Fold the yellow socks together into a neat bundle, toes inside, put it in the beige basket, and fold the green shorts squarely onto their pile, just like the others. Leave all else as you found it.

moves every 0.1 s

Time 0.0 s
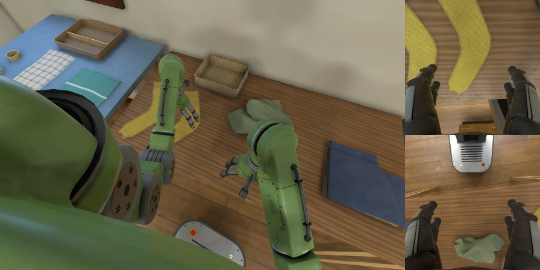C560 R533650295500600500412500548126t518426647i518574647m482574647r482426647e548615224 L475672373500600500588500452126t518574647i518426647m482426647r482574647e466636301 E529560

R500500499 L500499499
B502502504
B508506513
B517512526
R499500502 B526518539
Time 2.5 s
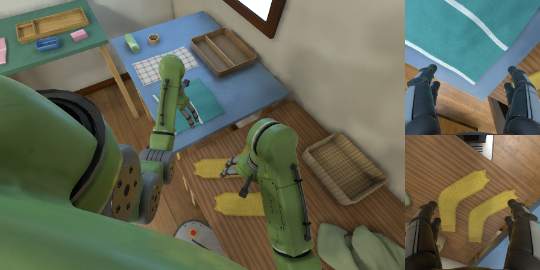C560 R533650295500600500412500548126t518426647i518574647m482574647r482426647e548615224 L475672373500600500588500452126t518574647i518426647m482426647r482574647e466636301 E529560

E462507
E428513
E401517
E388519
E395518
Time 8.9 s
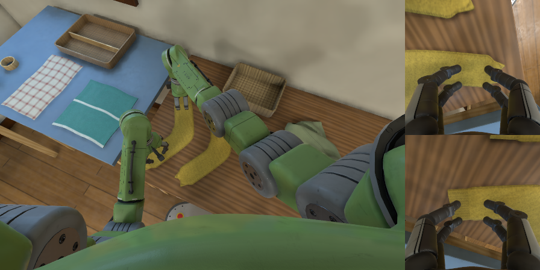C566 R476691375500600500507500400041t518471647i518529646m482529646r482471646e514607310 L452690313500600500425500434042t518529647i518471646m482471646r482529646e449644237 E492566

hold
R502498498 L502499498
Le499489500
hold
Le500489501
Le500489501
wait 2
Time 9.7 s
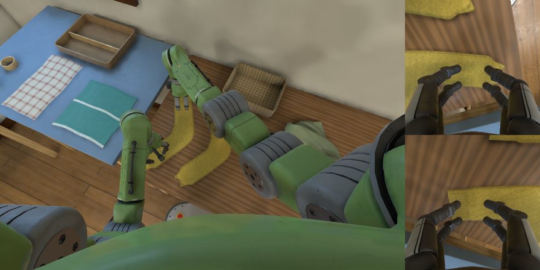C566 R477690375500600500507500400041t518471647i518529646m482529646r482471646e514608310 L452690312500600500425500434042t518529647i518471646m482471646r482529646e449644237 E492566

R500501499 L500502499
R500504499 L500504499
R500507499 L500507500
R500509499 L500509500
R500510498 L500510500
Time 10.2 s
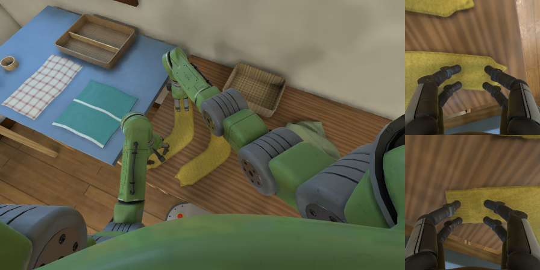C566 R476694375500600500507500400041t518471647i518529646m482529646r482471646e513607311 L452694313500600500425500434042t518529647i518471646m482471646r482529646e449644236 E492566

R500509499 L500509500
R501507499 L500507500
R501504499 L500505499
R501502499
hold
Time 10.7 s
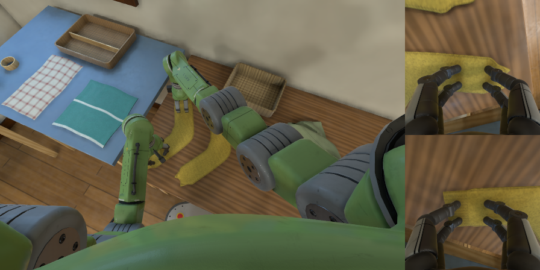C566 R476697375500600500507500400041t518471647i518529646m482529646r482471646e513607312 L451697313500600500425500434042t518529646i518471646m482471646r482528646e449645236 E492566

L500502499499500500500
Lr500501500
Rt500499500
Rr500499501 Li500499500m500499500
Rt500503500i500498500m500498500r500502500 Lt500498500i500502500m500502500r500498500
R501501498t500505500i500496500m500495500r500504500 L501501500t500495500i500504500m500504500r500496500
R501501496r500505500 L502501500
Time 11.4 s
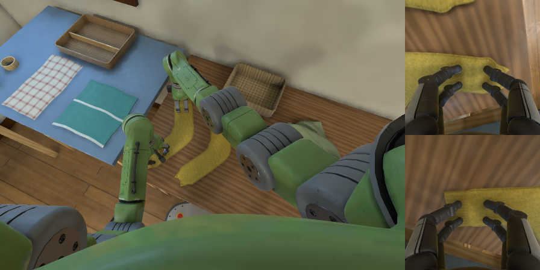C566 R476697375500600500507500400037t518475647i518527646m482527646r482473646e513607312 L452697313500600500425500434037t518526646i518473646m482473646r482527646e449645237 E492566

Rt500505500i500496500m500495500 L503501501t500495500i500504500m500504500r500496500
R501501496t500505500i500496500m500496500r500505500 Lt500495500i500504500m500504500r500496500
R501501495t500505500i500496500m500496500r500505500 L502501500t500495500i500504500m500504500r500496500
R502501495t500505500i500496500m500496500 L503501501t500495500i500504500m500504500r500496500
R502501495t500505500i500496500m500496500r500504500 L503501501t500495500i500504500m500504500r500496500
